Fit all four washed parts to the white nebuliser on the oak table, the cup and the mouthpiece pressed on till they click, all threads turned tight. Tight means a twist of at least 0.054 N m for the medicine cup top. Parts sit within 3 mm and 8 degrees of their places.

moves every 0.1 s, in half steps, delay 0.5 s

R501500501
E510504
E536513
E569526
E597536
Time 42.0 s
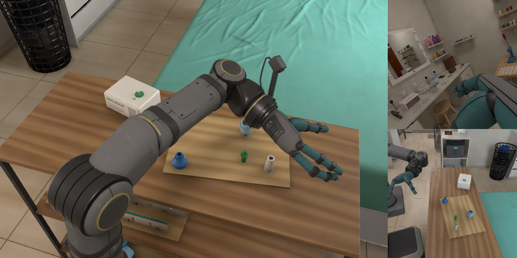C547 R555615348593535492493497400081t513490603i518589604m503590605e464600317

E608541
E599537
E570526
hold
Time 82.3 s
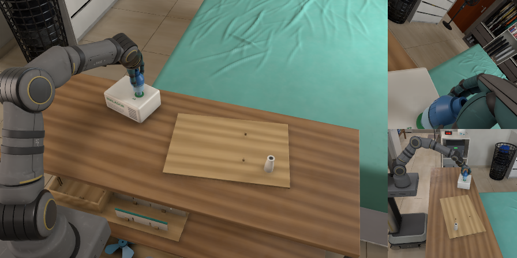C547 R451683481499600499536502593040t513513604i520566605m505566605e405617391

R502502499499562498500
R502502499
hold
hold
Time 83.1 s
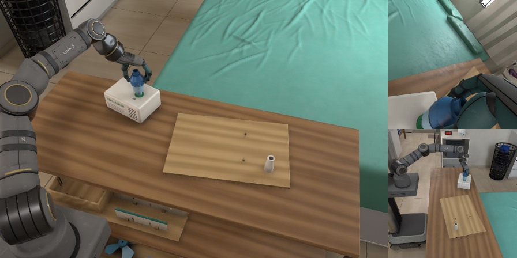C547 R451683481500600501600500503040t512512604i520565605m505565605e394640405

R500500500t500499500i500501500m500501500
R497500499500496500500t500498500i500501500m500501500
R497500499500470500500t500498500i500502500m500502500
R499500498500440500500t500497500i500502500m500502500
R502498499500406500500t500496500i500504500m500504500e473426451
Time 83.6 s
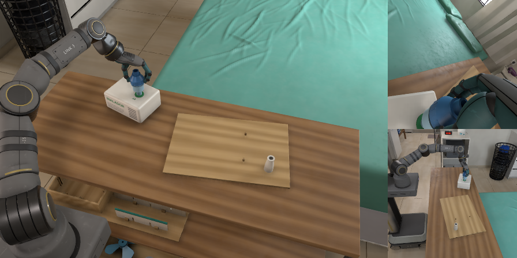C547 R451683481500600500600500502041t512512604i520565605m505566605e395641406

R504500498500384500500i500503500m500503500
R504500498500372500500
R503502496500368500500
R502498499503368501500t501500500
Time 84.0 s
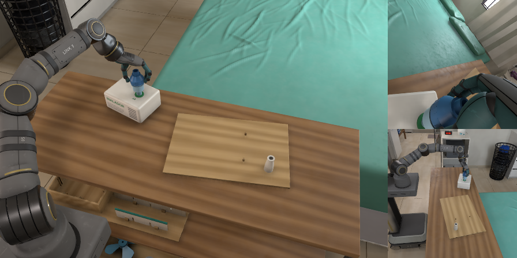C547 R450683482500600500599500517045t512510604i520568605m505568605e392637403

R503492501503368501500i500501500
R503488501503366501500
R504490503504368503500e604532516
R504492500504382504500e585552532
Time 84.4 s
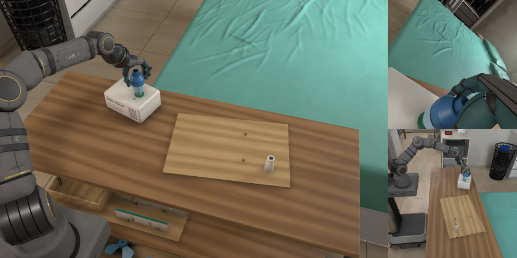C547 R450684481499600498560502580051t512507604i520570605m505571605e399620393

R504496500502402504500t500504500i500497500m500497500
R504498498502436504500t500506500i500494500m500495500
R504498498499468503500
Rt500505500i500495500m500495500
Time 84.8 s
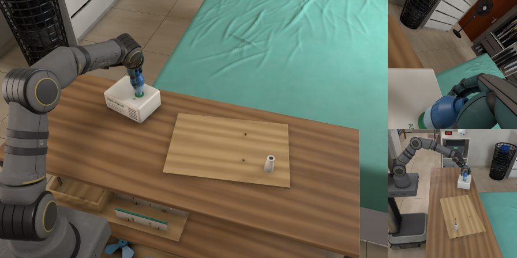C547 R450683481501600498482502598051t513507604i520571605m505571605e421618390

Rt500499500i500498500m500495500
R500500500t500501500i500499500m500499500
R502500499500504500500t500506500i500498500m500498500
R502500499500528500500t500508499i500497500m500498499
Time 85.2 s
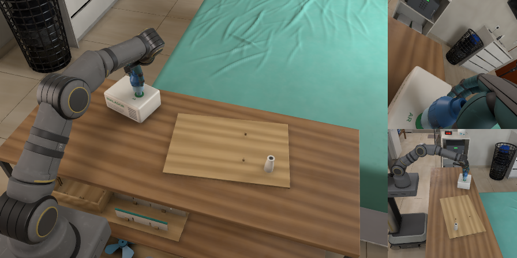C547 R451683481500600500440500580043t513511604i520567605m505567605e430626395

R502500499500560500500t500508499i500496500m500497499
R499500498500594500500m500496499
R499500498500618500500
R499502498500630500500
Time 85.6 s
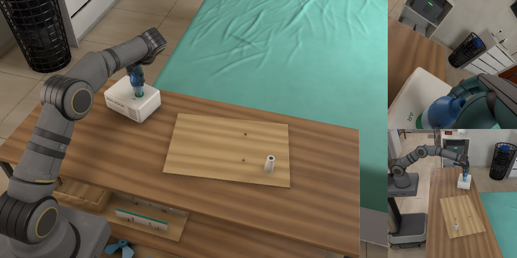C547 R451683481500600500440500580042t513511604i520566605m505566606e430627395

R499502498499632498500
R500502500499632498500e366530526
R500500500501632497500
R498498501500634496500
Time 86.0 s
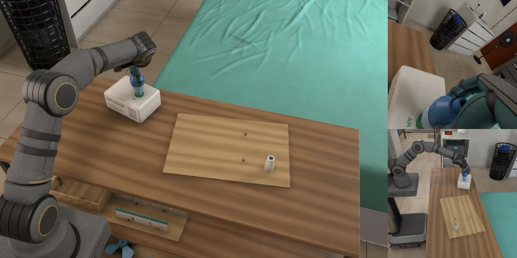C547 R451683481500600499486501599040t512513604i521565605m505565605e420617390

R498498501500632496500
R498500501498618496500
R498500501498596496500
R500500500499562498500
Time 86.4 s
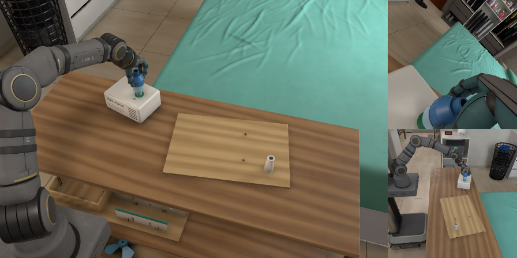C547 R451683481498600499563502578040t513513604i521566605m505566605e399620393

Rt502507499i499496499
hold
hold
hold
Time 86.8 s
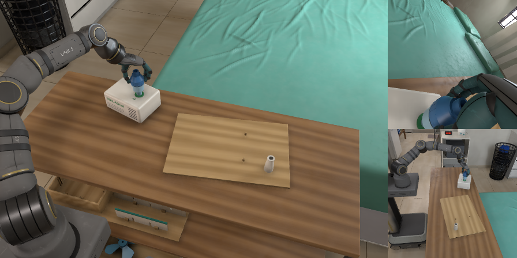C547 R451683481499600500599500515040t512513604i521565605m505566605e392637403

R500498500500502500500t501503500i500498500m500498500
Rt499500500i500499500m500499500
Rt500499500i500501500m500501500
R500500500500496500500t500498500i500502500m500502500
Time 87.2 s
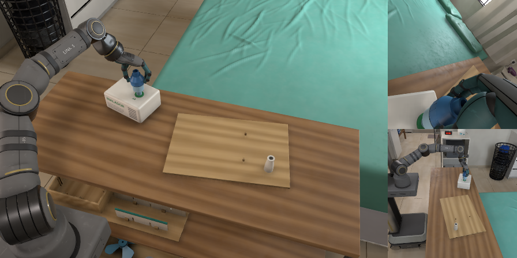C547 R451683481500600500600500502040t512513604i520566605m505566605e395640405

R502500499500472500500t500498500i500502500m500502500
R502500499500440500500t500497500i500503500m500503500
R501498497498406501500t500496500i500503500m500504500
R503500496498384501500m500503500
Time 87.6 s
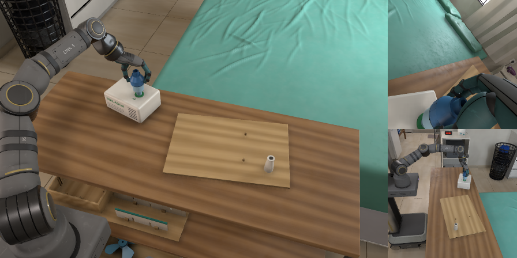C547 R450683481500600500600500501042t512512604i520566605m505567606e395640405

R503502496500372500500e557398439
R504502498500368500500
R502498499502368499500t501500500
R503492501503366501500
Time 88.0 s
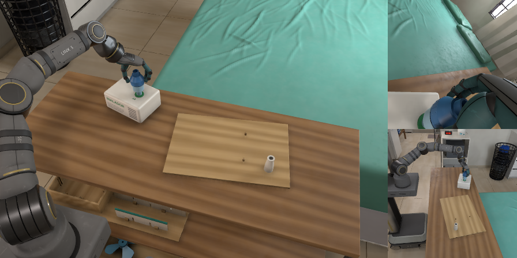C547 R450683482499600500595501532048t512509604i520569605m505570606e391633401

R503490501504366503500
R505492502504368503500e605532517
R504494500504382503500
R504498500502402504500t500504500i500497500m500497500
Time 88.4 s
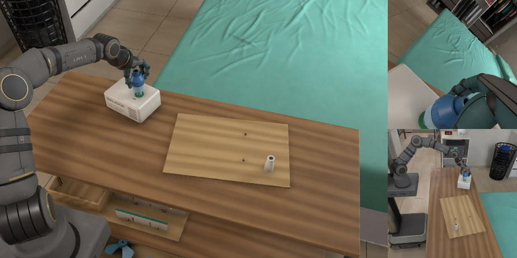C547 R450685481500600498542502591051t512507604i520570605m505571606e405617391

R504498498500436504500t500506500i500495500m500495500
R504500498500468504500t500506500i500495500
Rt500505500i500495500m500495499
Rt500499500i499500500m500494500
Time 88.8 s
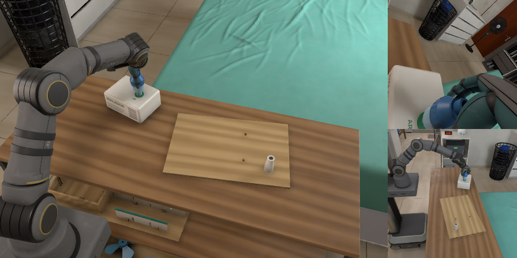C547 R451683481502600499464501593051t513507604i520570605m505571606e424620392

R500500500500500500500t500499500
R502500499500506500500t500503500i500498500m500499500
R501500497500530500500t500509500i500496500m500498499
R501500497500562500500
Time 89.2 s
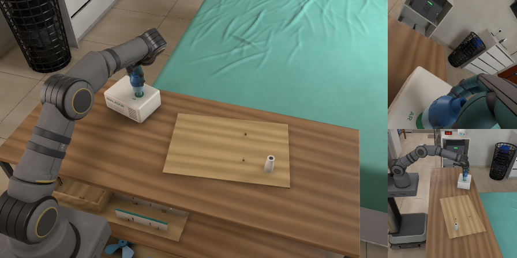C547 R451683481500600500439500580042t513512604i520566605m505567605e430626395

R499500498500594500500i500496499m500497499
R499500498500616500500t501507499m500496499
R499502498497628499500
R500502500500632500500i499496500e379496504
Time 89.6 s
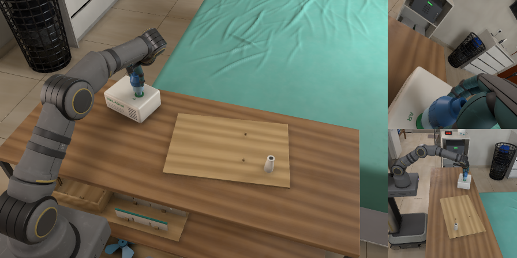C547 R451683481500600500444500583041t513512604i520566605m505565606e429625394

R500502500500634500500
R498500501501634497500
R499498503500634496500
R499498503500632496500
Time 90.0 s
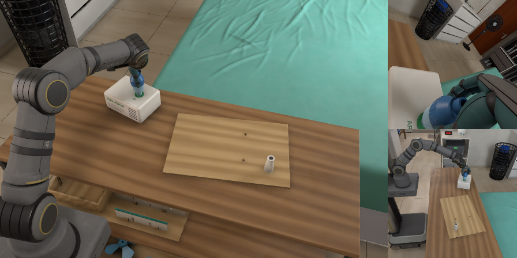C547 R451684481499600499506501600040t512513604i520566605m505566605e417615389

R498498501500618496500
R498500501500598496500
R498500501499562498500
hold
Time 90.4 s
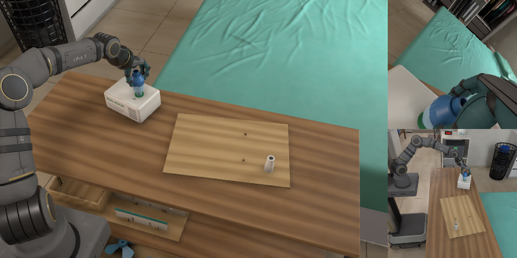C547 R451684481498600500577502563040t513513604i520566605m505565605e395624395

hold
hold
Rt502506500m500497500
Rt502505500i500497500m500498500
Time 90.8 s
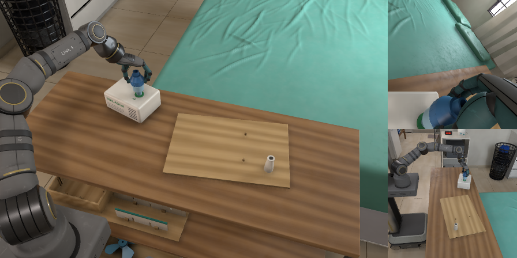C547 R451684481500600500600500506040t512513604i520566605m505565605e394639404

R500498500500502500500t500502500i500499500m500499500
Rt500499500i500501500m500500499
R500500500t500498500i500501500m500501500
R500500500500496500500t500498500i500502500m500502500
R500500500500472500500t500497500i500502500m500502500
R502498499500440500500t500496500i500504500m500504500
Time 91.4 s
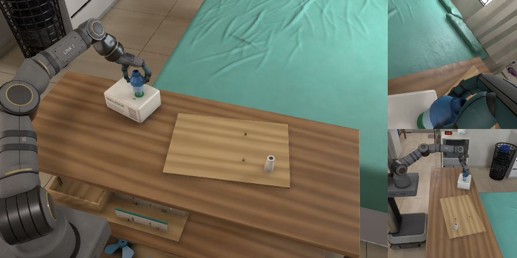C547 R450684481500600500600500502041t512513605i520566606m505566606e395640405

R502498499500406500500i500503500
R503500496500384500500e509406442
R503502496500372500500
R504502498500368500500
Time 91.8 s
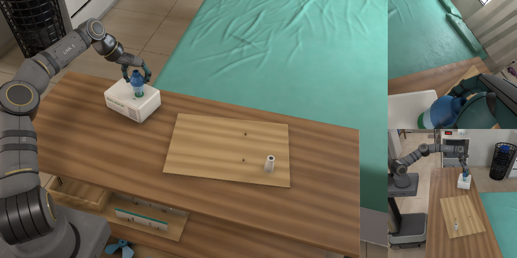C547 R450684482500600500600500506045t512511605i520568606m505568606e394639405

R502498499502368499500t501500500
R503494501503368501500
R503490501503368501500
R504490503504368503500
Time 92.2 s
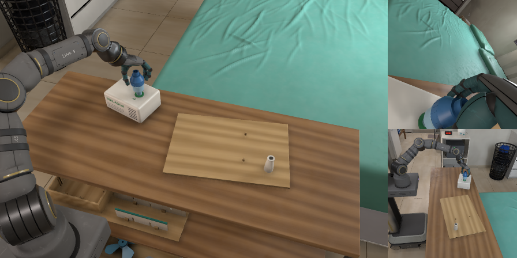C547 R450684481499600499575501566051t512508605i520571606m505571605e395624395

R505494502504382503500
R504498500503402505500t500503500i500498500m500497500
R504498498500436504500t500505500i500496500m500495500
R504498498499468503500i500496500
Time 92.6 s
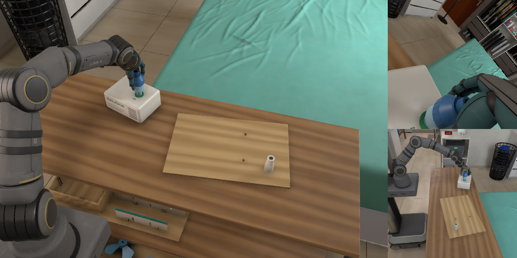C547 R450684481501600498503502600051t513508605i520571606m505571605e417616389

Rt500505500i500495500m500495500
R501500497501498502500t500504500i500495500m500495500
Rt500499500i500495500m500495500
R502500499500504500500t500502500i500499500m500499500e492496502
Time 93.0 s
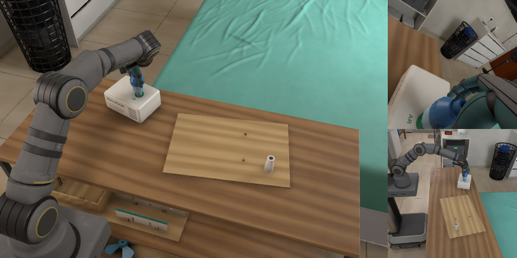C547 R451684482501600500443500582047t513510605i520570606m505569606e430625394

R502500499500530500500t500507499i500498499m500497499e475476490
R502500499500562500500
R499500498500596500500t500508499i500496499m500496499
R499500498498616501500
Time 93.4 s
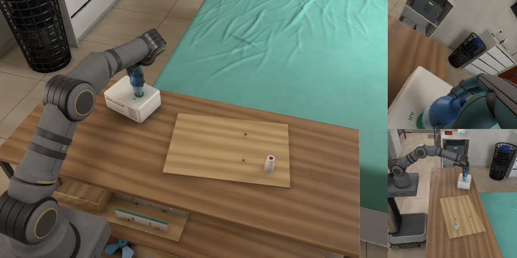C547 R451684481500600500439500580041t513512605i520566606m505565606e431626394

R499502498498628501500t501507499i499496500
R499502498500632500500
R500502500499632498500m500495499e364528527
R498500501501634497500
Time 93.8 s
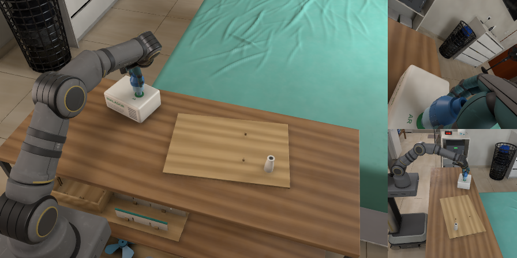C547 R451684481500600500468500595040t513513604i520565605m505565605e425620391

R498498501500634496500
R496498502500632496500
R496498502500618496500
R498498501498598496500
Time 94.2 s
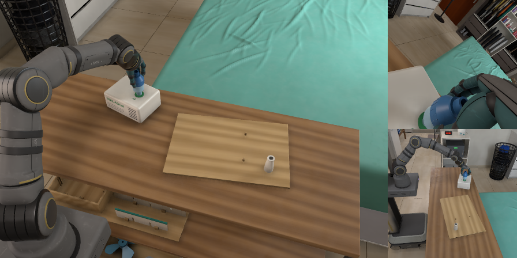C547 R451684481498600499546502589040t513514604i520566605m505565605e406617391

R498500501499562498500
hold
hold
hold
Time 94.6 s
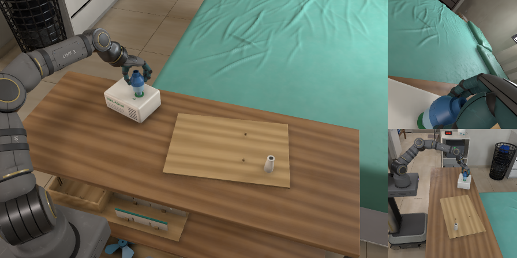C547 R451684481499600500596501529040t513513604i520566605m505565605e391633401

hold
R498498501500502500500t501503500i500498500m500498500
Rt501500500i500500501m500499500
Rt500499500i500501500m500501500
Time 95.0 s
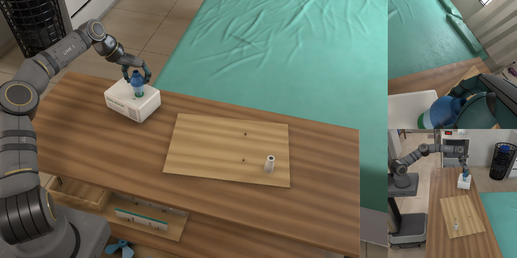C547 R451684481500600501600500502040t512513604i520566605m505565605e394640405

R500500500498496501500t500498500i500501500m500501500
R500500500498470501500t500497500i500502500m500502500
R502500499500440500500t500497500i500503500m500502500
R502498499500406500500t500496500i500504500m500504500
R503500496500384500500m500504499
R503502496500372500500
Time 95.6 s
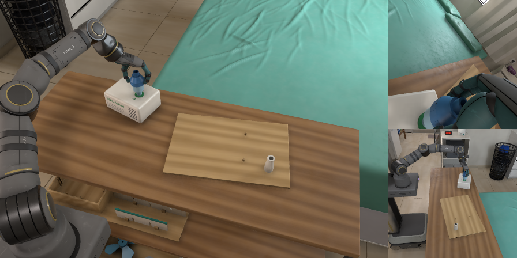C547 R450684481500600501600500501042t512512604i520567606m505567606e395640405

R501502497500368500500m501501499
R502498499502368499500t501500500m501500500e625438454
R503492501503370501500
R504490503504384500500
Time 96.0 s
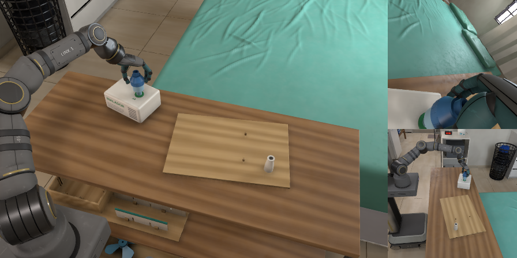C547 R450684482499600500591501541049t512508604i520570606m505570606e392628398

R504490503504402503500t500504500i500499499m500497500
R503494501504436503500t500506500i500497499m500495500
R503498501502468504500i500496500m500495500
Rt500505500i500495500m500495500
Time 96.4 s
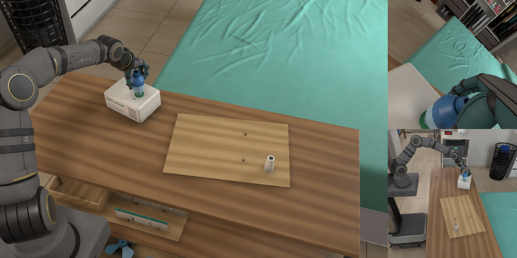C547 R450685481500600498533502594052t512507604i520571606m505572605e412616389

R502500499t500499500i500495500m500495500
Ri500495500m500499500
Rt500501500i500499500
Rt500506500i500498500m500498499
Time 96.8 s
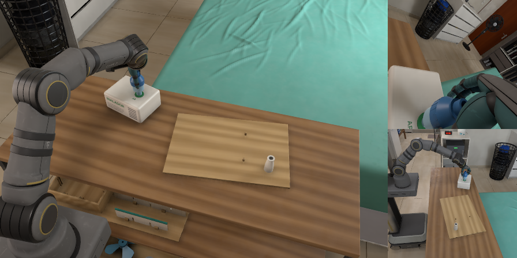C547 R451684481501600500479500598045t513511604i520569605m505568605e423618390

R502500499500504500500t500508499m500496499
R502500499500530500500i500496499
R500500500498560501500m500496499
R499502498498594501500i499496500
R499502498497616499500e389500510
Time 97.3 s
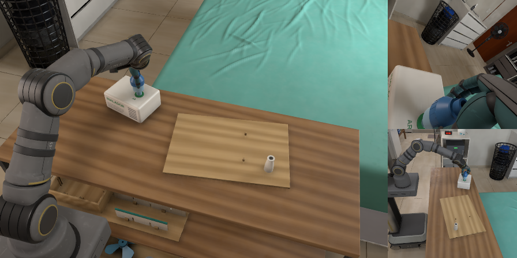C547 R451684481500600500477500597042t513511604i520566605m506566605e423618390

R499502498499628498500
R500500500501632497500
R500496500501634497500t503505500
R499494503501632497500
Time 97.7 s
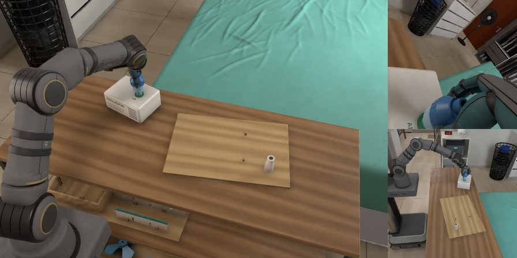C547 R451684481499600499509501600040t513513604i521566605m506566605e417616389

R497496504500618496500
R496498502500598496500t506507500
R499502498498562496500
hold
